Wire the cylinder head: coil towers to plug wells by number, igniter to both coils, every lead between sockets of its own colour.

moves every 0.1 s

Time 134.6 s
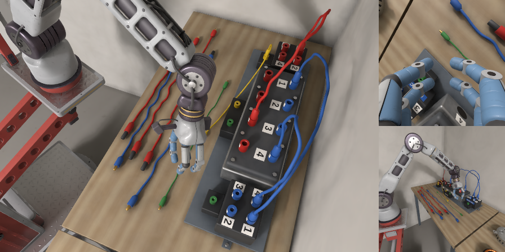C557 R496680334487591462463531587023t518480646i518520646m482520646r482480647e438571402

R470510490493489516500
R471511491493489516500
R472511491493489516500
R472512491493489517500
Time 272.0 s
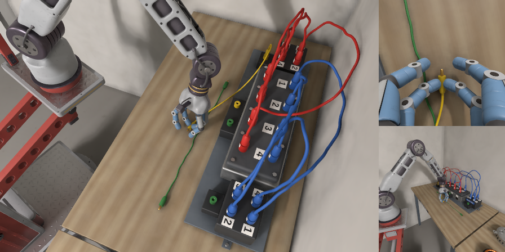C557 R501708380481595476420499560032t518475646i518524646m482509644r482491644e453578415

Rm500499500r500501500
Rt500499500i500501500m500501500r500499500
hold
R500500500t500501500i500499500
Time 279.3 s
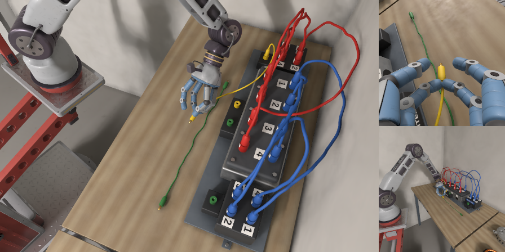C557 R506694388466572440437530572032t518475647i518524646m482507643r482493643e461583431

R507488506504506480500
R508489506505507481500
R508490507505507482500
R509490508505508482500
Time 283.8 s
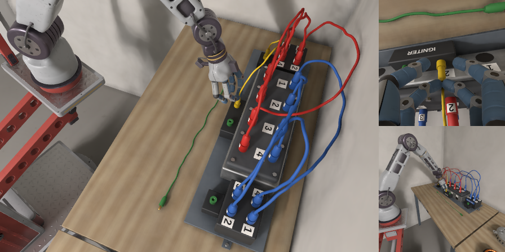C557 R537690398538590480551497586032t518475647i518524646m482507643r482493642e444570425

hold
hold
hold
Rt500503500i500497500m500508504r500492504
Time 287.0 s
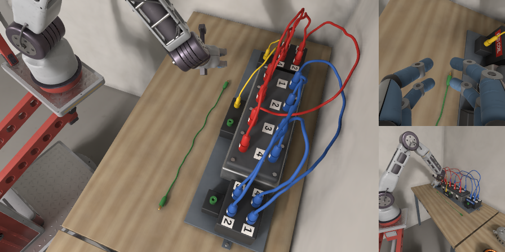C557 R523683427533572562595474480024t518480647i518520646m482520646r482480647e439568415

R515524494516513504500
R515523494516512504500
R515524493516512504500
R514524493516512504500
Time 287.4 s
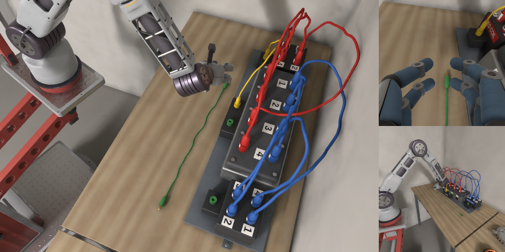C557 R529692425541559570590486459024t518480647i518520646m482520646r482480647e450578407

R513524493516513504500
R512521493514511504500
R508516495511508503500
R505509497506505501500
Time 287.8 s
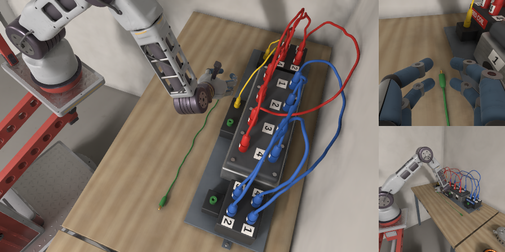C557 R533699422548548574584499446024t518480647i518520646m482520646r482480647e458588400

hold
R500501500
R500500500500500500500
hold
R500501500t500502500m500499500r500502500
R500506500t500505500i500496500m500496500r500505500
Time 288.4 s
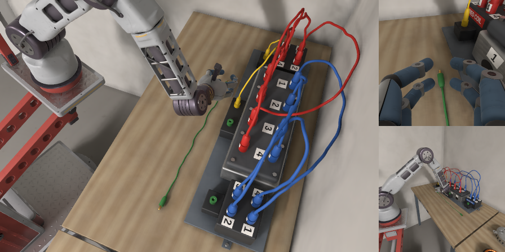C557 R533700422549547573583499445023t518480647i518520646m482520646r482480647e458589399

R501512501
R501516500500501500500i500496500m500496500
R500516500t500503499i500496499m500496499r500505498
R500512500t500510496i500487495m500487495r500514494
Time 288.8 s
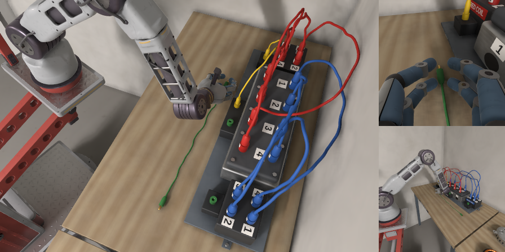C557 R533705422550547573583499444014t518485646i518516646m482516646r482486646e461593398

R500507500t500500501i500499500m500499500r500499500
R500503500i500502502
Rt500495502m500506503
Rt500498500r500497501
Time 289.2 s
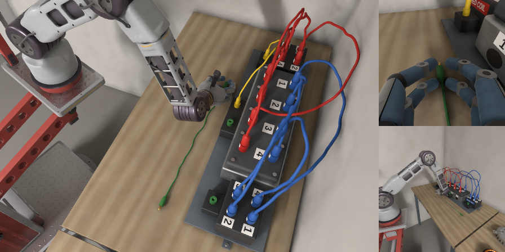C557 R534707422550547573583499444012t518486647i518514646m482514646r482486646e462594398

hold
hold
Rt500490500i500510500m500481491r500519491
Rm500480491r500520491
Rm500481490r500519490
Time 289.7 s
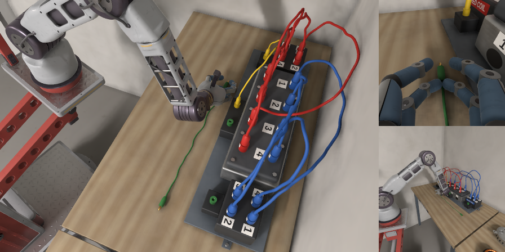C557 R534707422550547573583499444026t518478647i518521647m482508644r482492643e462594398

Rm500481489r500519489
hold
hold
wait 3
R500497500
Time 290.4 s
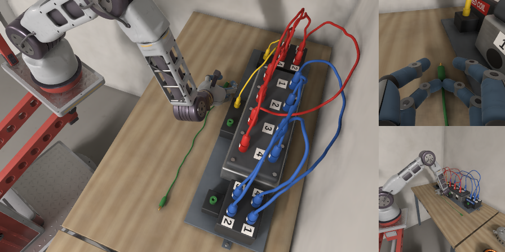C557 R534707422550547573583499444032t518475647i518524647m482507644r482493643e462594398

R499492500499500500500
R497483502494500499500
R495476505488499497500
R493470507484498496500
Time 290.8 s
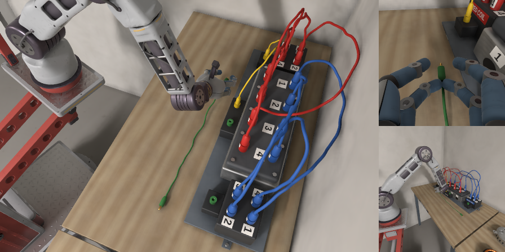C557 R532700423550554568583491445032t518475647i518524647m482507644r482493643e457587401

R491470507482497496500
R490470507481497496500
R490471508480497497500
R489471508480496497500
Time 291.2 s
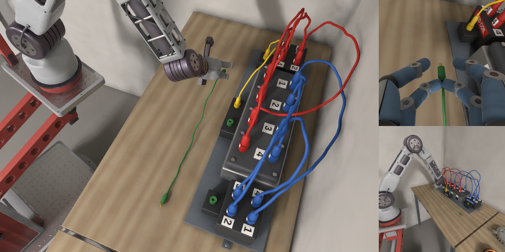C557 R529689426550568553585474454032t518475647i518524647m482507644r482493643e445572413

R489471508481495497500
R488472507482494497500
R488472506481493497500
R487473503481493497500
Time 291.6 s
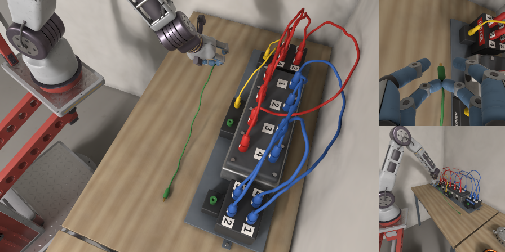C557 R524677428549578538587460470032t518475647i518524647m482507644r482493643e430562423

R486474499482493498500
R485477493482492499500
R485480488482491499500
R486487481482491499500
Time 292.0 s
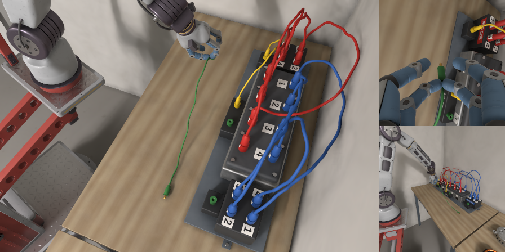C557 R518669424547585523588454491032t518475647i518524647m482507644r482493643e417556428

R487493476483491499500
R489501473483490500500
R491505471483489500500
R496509471483489501500
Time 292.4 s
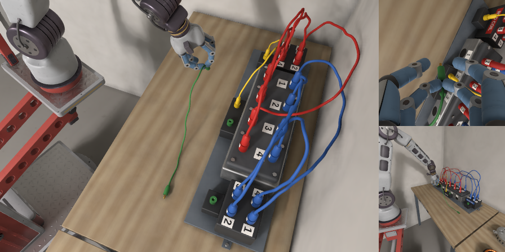C557 R513669413544589509588455515032t518475647i518524647m482507644r482493643e413555429

R500510471483489501500
R505511472483489502500
R508511472484488502500
R512512473485487503500
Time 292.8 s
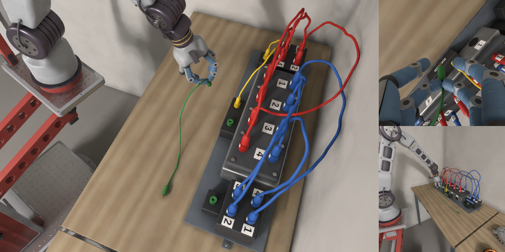C557 R515673401541591496585464539032t518475647i518524647m482507644r482493643e417557427

R515512474485487503500
R516511476485487503500
R518511477485487504500
R519511478486487505500
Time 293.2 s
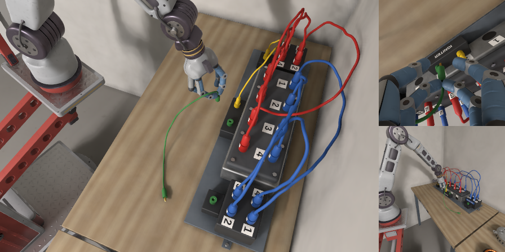C557 R521678391537592485577479560032t518475647i518524647m482507644r482493643e426560424

R520511479486487505500
R519510480487487505500
R519510481488488505500
R515507486491491505500
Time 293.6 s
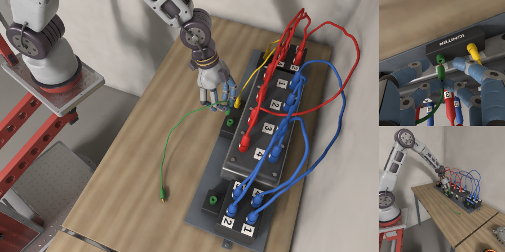C557 R528682383533591476566495575032t518475647i518524647m482507644r482493643e436565421

R510504491494494503500
R505501496497497501500
R501501498498499500500
R500500500
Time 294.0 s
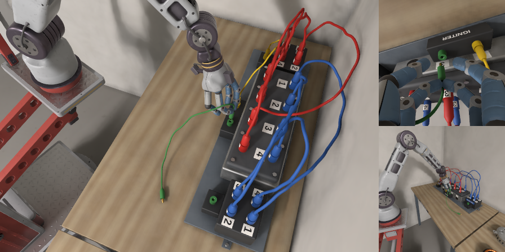C557 R530683381532591474563500578032t518475647i518524647m482507644r482493643e439567420

hold
hold
hold
R499502501502500498500
R499505502503500497500
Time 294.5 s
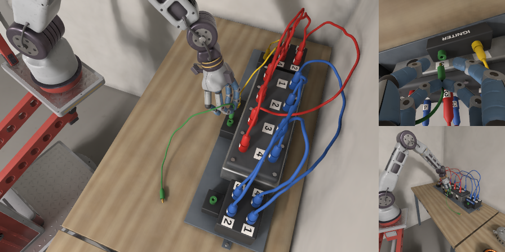C557 R530683381533591474563499578032t518475647i518524647m482507644r482493643e438567420

R499507501502500497500
R500508501501500498500
R499509500
R500509500501500499500
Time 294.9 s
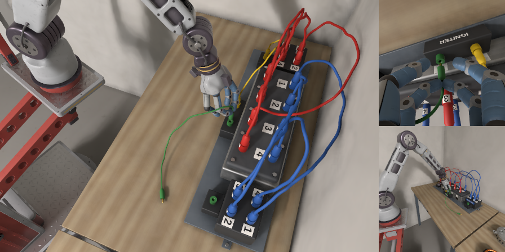C557 R530686382536590476563495578032t518475647i518524647m482507644r482493643e439567419

R500510500
R500510500
R500510500
R500510500
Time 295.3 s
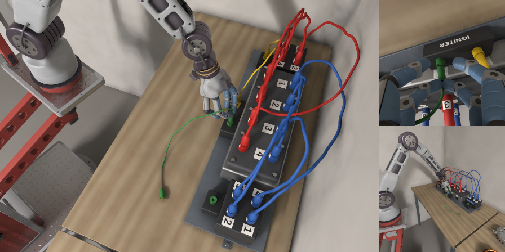C557 R530689382537590476563494578032t518475647i518524647m482508643r482493643e440568419

R499512500500500501500
R499513500
hold
hold
